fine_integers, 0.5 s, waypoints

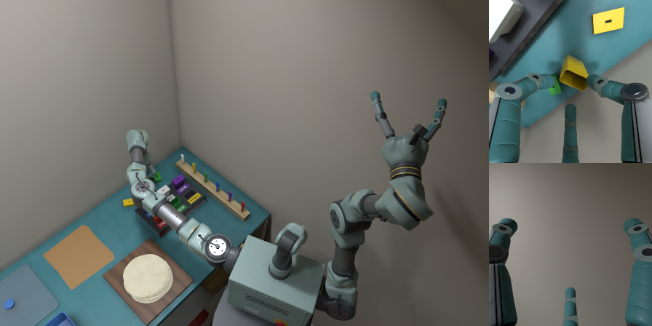R 229 -145 982, 96 21 18, 27 -86 -44, 142, tips 0 -82 147, 71 41 147, -71 41 147. L 370 750 133, 2 4 -100, -84 54 0, 49, tips 0 32 147, 28 -16 146, -28 -16 146. Base. Camera -511 -8 1533, 62 19 -76, 37 -93 7
22908,-14465,98172,-17246,2111,-19640,14210,0,-8184,14667,7075,4083,14672,-7075,4084,14672,36975,74953,13300,-14907,27187,399,4882,0,3248,14664,2814,-1627,14634,-2798,-1604,14643,0,0,0

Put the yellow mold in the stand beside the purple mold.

22926,-14499,98167,-17240,2108,-19649,14210,0,-8180,14669,7068,4079,14675,-7068,4079,14675,36903,74988,9272,-15288,26950,384,4907,0,3277,14647,2812,-1608,14619,-2812,-1601,14628,18,-5,-2
